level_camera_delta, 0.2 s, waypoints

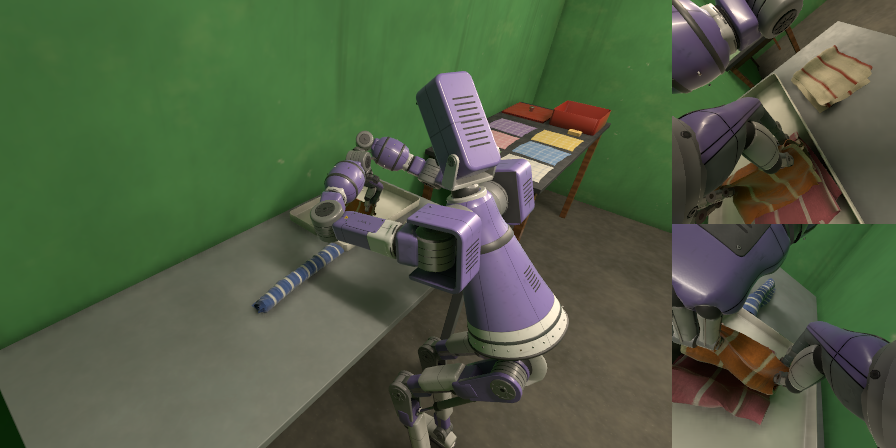R 61 763 1336, -8 99 -9, -67 -12 -73, 0, tips 17 37 124, 21 52 126, 2 46 125, -13 47 122. L 163 763 1254, -8 99 -9, -67 -12 -74, 4, tips 12 -30 124, 21 -48 125, 2 -50 125, -13 -48 122. Base. Camera 1702, 3 56 83, 100 -5 0

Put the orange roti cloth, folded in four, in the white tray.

R523515527497500503500t502530485i499478490m502491494r500500500 L523516526497500503496t506464485i497519490m503510495r500500499 B500500500
